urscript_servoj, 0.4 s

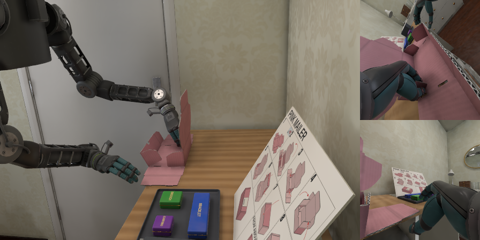R joints 0 9 -67 75 -75 -103 150, 363 -102 841, 79 -22 -57, 21 -77 60, 74, tips 15 3 124, 21 91 125, 4 92 125, -13 92 122. L joints 9 27 -24 85 62 -52 -90, 521 182 838, 42 1 -91, -5 100 -1, 0, tips 18 -43 122, 22 -55 123, 5 -53 124, -12 -53 120. Torso joints 658. Base. Camera 535 -976 1283, -1 96 -28, 100 -1 -7
servoj([-0.0069, 0.1587, -1.1714, 1.3156, -1.3114, -1.7902, 2.6094]) # right
rq_move(59) # right
set_thumb([0.015, 0.003, 0.124]) # right
set_index([0.021, 0.091, 0.125]) # right
set_middle([0.004, 0.092, 0.125]) # right
set_ring([-0.013, 0.092, 0.122]) # right
servoj([0.1615, 0.4669, -0.4186, 1.4868, 1.0866, -0.9106, -1.5663]) # left
rq_move(255) # left
set_thumb([0.018, -0.043, 0.122]) # left
set_index([0.022, -0.055, 0.123]) # left
set_middle([0.005, -0.053, 0.124]) # left
set_ring([-0.012, -0.053, 0.120]) # left
set_torso([0.658])
set_base([0.000, 0.000, 0.0000])

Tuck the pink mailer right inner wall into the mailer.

servoj([0.0393, 0.1570, -1.1324, 1.3120, -1.2860, -1.7492, 2.5878]) # right
rq_move(56) # right
set_thumb([0.015, 0.002, 0.124]) # right
set_index([0.021, 0.092, 0.125]) # right
servoj([0.1658, 0.4551, -0.4277, 1.4437, 1.0810, -0.8946, -1.5921]) # left
set_thumb([0.018, -0.064, 0.112]) # left
set_index([0.020, -0.043, 0.119]) # left
set_middle([0.005, -0.049, 0.122]) # left
set_torso([0.657])
set_base([0.000, 0.000, 0.0001])
